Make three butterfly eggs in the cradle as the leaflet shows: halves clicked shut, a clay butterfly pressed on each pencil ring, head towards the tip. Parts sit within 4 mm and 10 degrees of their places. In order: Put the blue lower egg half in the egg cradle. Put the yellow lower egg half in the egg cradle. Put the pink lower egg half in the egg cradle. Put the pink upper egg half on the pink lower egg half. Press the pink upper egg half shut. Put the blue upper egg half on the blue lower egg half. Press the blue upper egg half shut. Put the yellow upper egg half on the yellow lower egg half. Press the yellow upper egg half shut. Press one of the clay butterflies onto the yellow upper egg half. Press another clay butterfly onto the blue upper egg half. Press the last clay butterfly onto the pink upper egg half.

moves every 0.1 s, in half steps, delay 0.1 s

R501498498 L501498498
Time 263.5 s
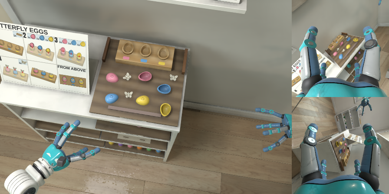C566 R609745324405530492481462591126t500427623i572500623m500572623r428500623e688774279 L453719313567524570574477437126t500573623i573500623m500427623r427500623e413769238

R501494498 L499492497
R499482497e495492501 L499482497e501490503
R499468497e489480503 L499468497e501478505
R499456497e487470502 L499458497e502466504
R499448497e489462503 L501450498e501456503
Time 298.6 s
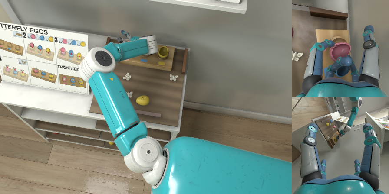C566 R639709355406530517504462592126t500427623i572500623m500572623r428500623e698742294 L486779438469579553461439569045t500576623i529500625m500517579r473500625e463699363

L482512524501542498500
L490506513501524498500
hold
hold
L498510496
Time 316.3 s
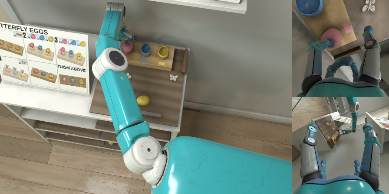C566 R639709355406530517504462592126t500427623i572500623m500572623r428500623e698741293 L474775438500600500511500401044t500575623i529500623m500517579r465500623e471704368

L483490421500538500500e417444448
L482496408500544500500
L483500395500548500500
L480506384500554500500
L478514380498556499500
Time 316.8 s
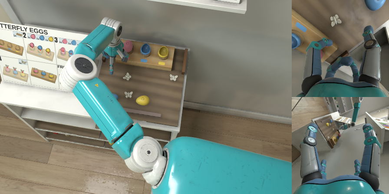C566 R639709355406530517504462592126t500427623i572500623m500572623r428500623e698741293 L469775413499600501470500405044t500575623i534500624m500517579r465500623e448692351

L478520380498556499500
L479528386498554499500e447492427
L481538394498550499500e462496441
L488546422498538499500
L493548451498522499500
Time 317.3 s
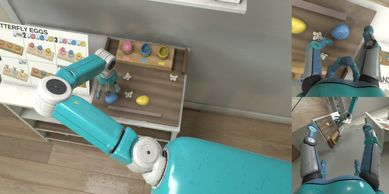C566 R639709354406530517504462592126t500427623i572500623m500572623r428500623e698741293 L465785385500600500431500428044t500575623i534500624m500517579r465500623e435691333

L496530476500510500500
hold
L499498497
hold
hold
hold
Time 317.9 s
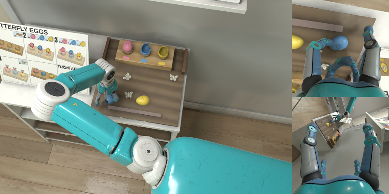C566 R639709355406530517504462592126t500427623i572500623m500572623r428500623e698741293 L464789382500600500427500431044t500575623i534500624m500517579r465500623e434692333

L503520495498506499500
L505540492498510499500
L503540495500508500500
L501528498
L499514497
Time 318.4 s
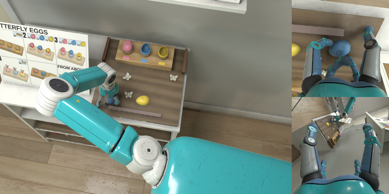C566 R639709355406530517504462592126t500427623i572500623m500572623r428500623e698741293 L465797381500600500424500435044t500575623i534500624m500517579r465500623e436694337

hold
hold
Li501500500r501500501
Li501500499
hold
L501500498r501500500
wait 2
Li493500502r502500500
Lr507500502
